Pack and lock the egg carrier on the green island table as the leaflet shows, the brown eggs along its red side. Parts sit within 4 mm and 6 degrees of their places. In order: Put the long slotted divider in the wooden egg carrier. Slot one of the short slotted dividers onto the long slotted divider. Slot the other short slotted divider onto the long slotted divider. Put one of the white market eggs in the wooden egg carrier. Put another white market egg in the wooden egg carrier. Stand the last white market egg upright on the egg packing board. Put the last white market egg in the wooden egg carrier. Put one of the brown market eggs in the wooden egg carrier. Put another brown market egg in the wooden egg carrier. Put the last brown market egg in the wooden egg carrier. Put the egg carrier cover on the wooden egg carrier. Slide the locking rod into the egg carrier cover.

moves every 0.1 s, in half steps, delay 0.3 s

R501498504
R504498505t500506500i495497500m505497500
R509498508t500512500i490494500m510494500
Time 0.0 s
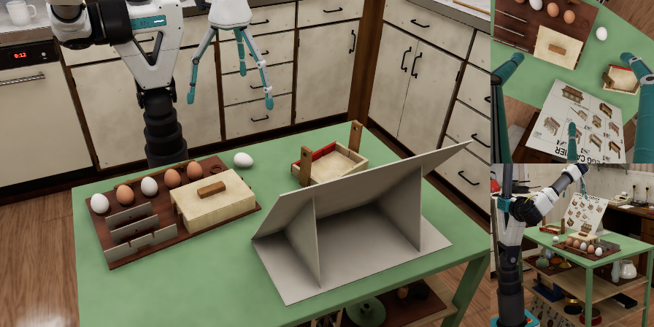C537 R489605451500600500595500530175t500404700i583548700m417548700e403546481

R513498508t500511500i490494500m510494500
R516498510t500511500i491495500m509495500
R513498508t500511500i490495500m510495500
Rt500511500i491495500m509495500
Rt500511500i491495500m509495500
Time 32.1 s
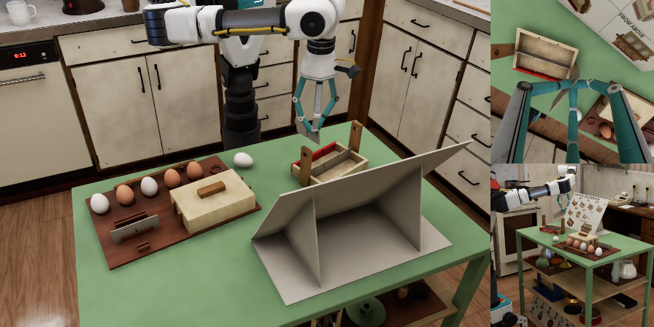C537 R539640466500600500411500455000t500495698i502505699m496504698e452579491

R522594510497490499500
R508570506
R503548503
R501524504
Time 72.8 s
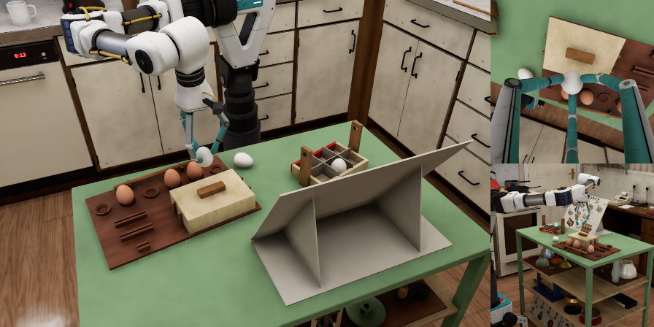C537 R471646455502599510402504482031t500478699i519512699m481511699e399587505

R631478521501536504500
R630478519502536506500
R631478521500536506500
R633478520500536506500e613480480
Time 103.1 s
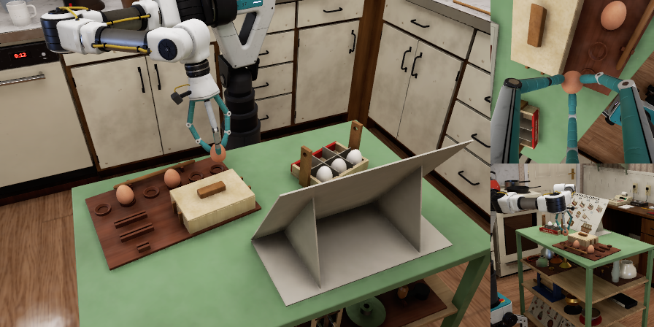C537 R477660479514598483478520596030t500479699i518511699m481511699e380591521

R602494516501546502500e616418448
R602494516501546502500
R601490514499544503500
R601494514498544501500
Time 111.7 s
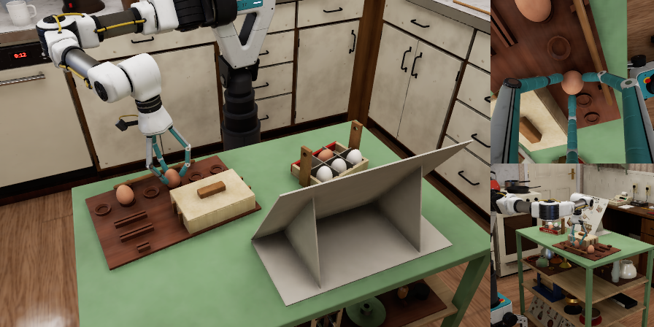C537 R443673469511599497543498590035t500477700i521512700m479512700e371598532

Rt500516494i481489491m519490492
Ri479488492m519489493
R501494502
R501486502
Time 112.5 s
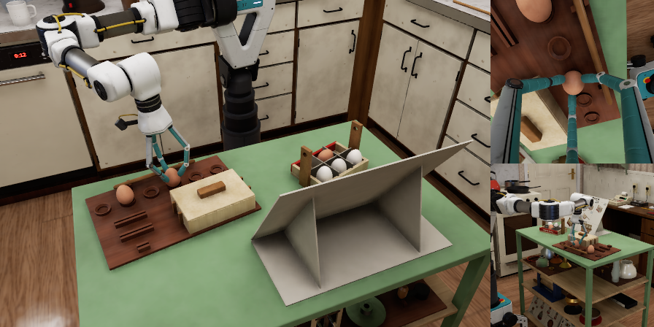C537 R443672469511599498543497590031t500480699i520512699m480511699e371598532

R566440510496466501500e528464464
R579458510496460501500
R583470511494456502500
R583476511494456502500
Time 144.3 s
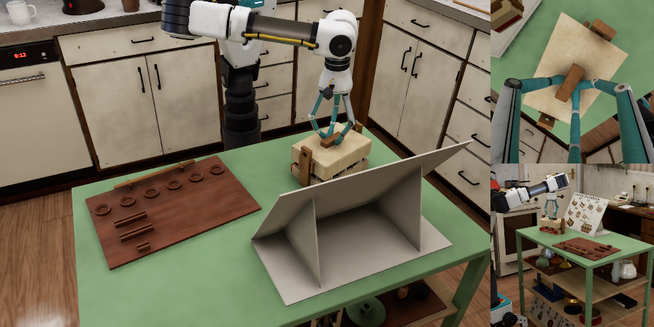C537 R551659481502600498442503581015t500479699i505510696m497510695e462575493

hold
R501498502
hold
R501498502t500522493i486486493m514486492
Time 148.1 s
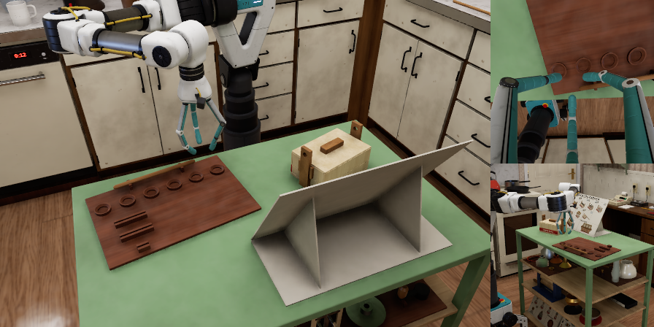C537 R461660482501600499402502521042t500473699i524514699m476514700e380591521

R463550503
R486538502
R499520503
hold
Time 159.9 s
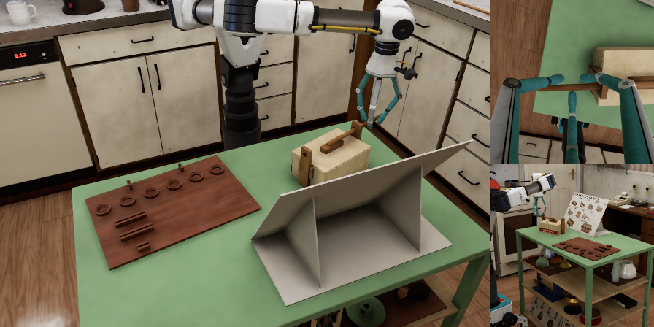C537 R586657503496600498401496490030t500478699i519511699m481511700e499580504

R557500540499500498500t500500501m501500500
R543498522
R532498507501500496500
R521498493503500495500
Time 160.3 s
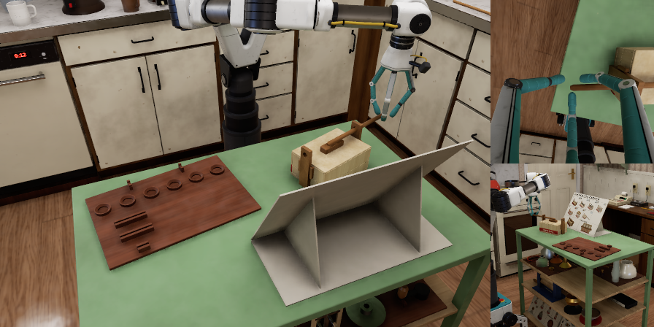C537 R597658511496600498401496490030t500479699i519511699m481511700e509581511

R512500486504500492500
R505500488
R500500494
R500498500
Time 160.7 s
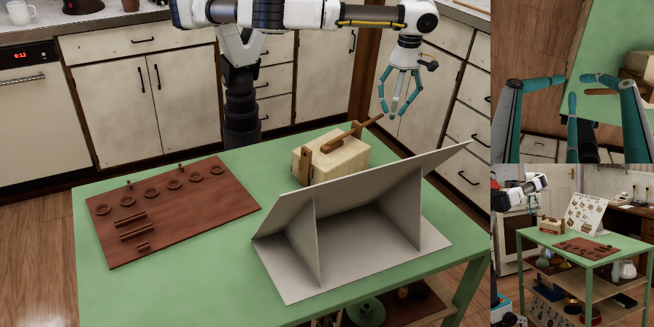C537 R603658511499600499401499490030t500479700i519511699m482511700e514583514

hold
hold
R493498498
R486498496
R482498491
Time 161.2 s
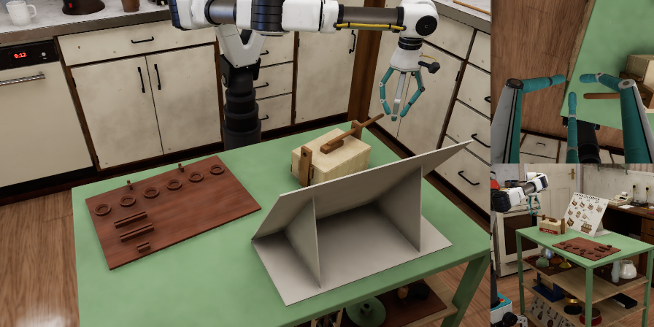C537 R603658510500600500401500489030t500479700i519511699m482511700e513583514

R480498490
R479498488
R474498485
R470498480
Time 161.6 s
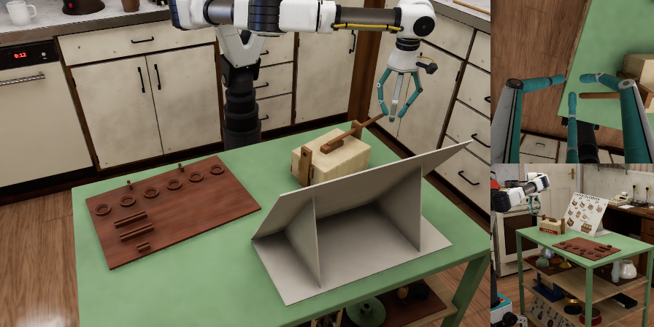C537 R601658509500600500401500490030t500479700i519511699m482511700e511583512

R468498479
R467498477
R465498477
R470498478
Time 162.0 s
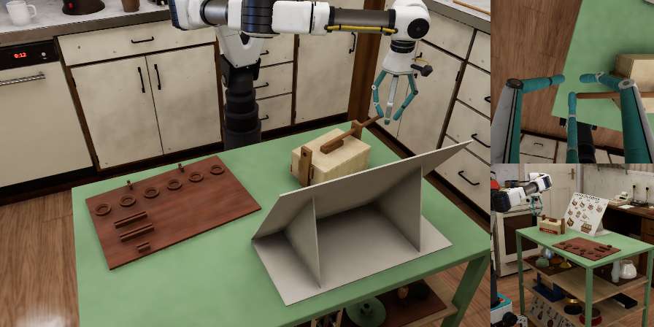C537 R596658505500600500401500490030t500479700i519511699m482511700e507582509

R474498483
R484498490
hold
hold
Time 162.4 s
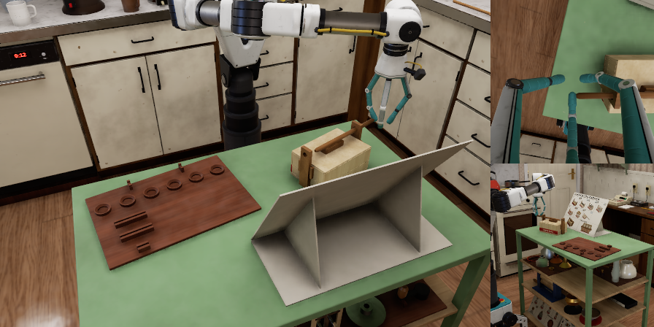C537 R590658501500600500401500489030t500479700i519511699m482511700e501582505

hold
R499498503
R496498499
R492498496
R492498494
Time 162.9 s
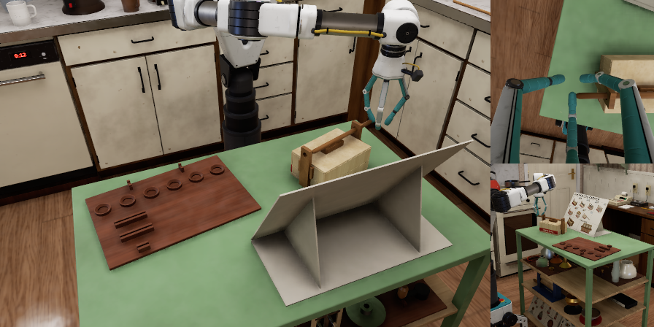C537 R589658500500600500401500489030t500479700i519511699m482511700e499582504

R489498493
R487498492
R487498492
R485498492
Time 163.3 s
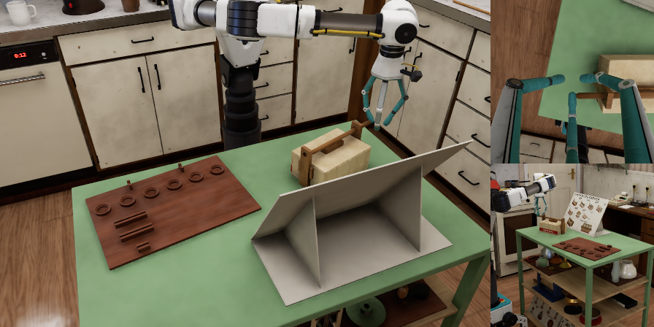C537 R588658499500600500401500489030t500479700i519511699m482511700e498582503

R485498492
R482498489
R479498488
R482498489
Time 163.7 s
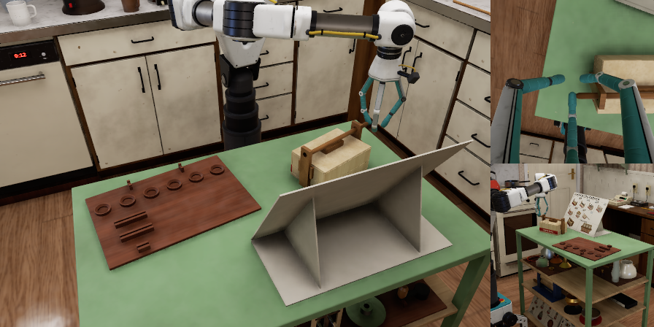C537 R585658497500600500401500490030t500479700i519511699m482511700e496582502

R487498494
hold
hold
hold
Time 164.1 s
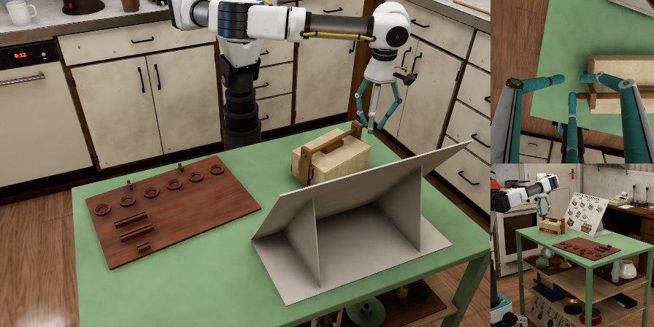C537 R582658494500600500401500489030t500479700i519511699m482511700e492581500

R507496508
R515492514
R526476521
R531458526
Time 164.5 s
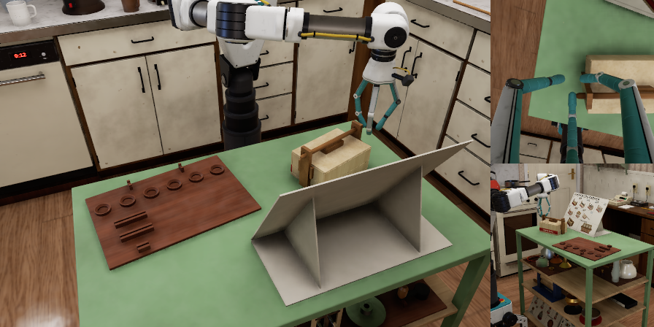C537 R581658494500600500401500489030t500479700i519511699m482511700e492581500

R534432527
R531414526
R529412524
R523422520
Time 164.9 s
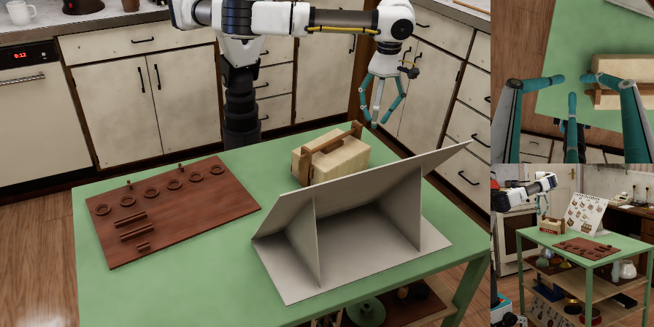C537 R585653497500600500401500490030t500479700i519511699m482511700e495580502

R518444515
R512462511
hold
hold
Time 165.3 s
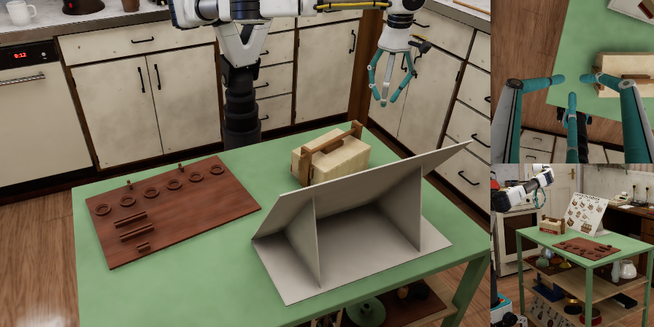C537 R590639500500600500401500490030t500479700i519511699m482511700e501574507

R501496502
hold
hold
hold
hold
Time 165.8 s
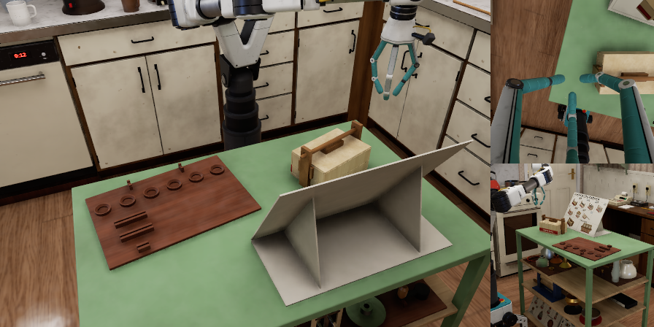C537 R591635501500600500401500490030t500479700i519511699m482511700e502572509

hold
hold
hold
hold
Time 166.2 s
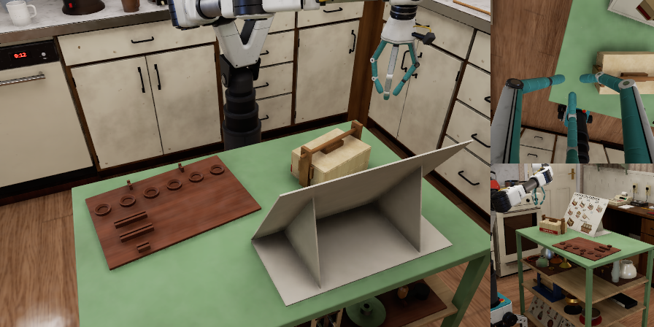C537 R591635501500600500401500489030t500479700i519511699m482511700e502571509

hold
hold
hold
hold
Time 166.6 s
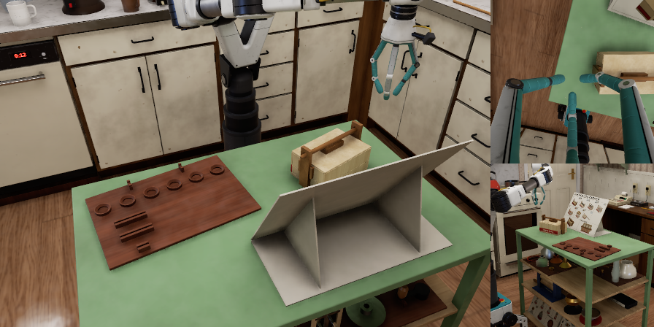C537 R591635501500600500401500489030t500479700i519511699m482511700e502571509

done
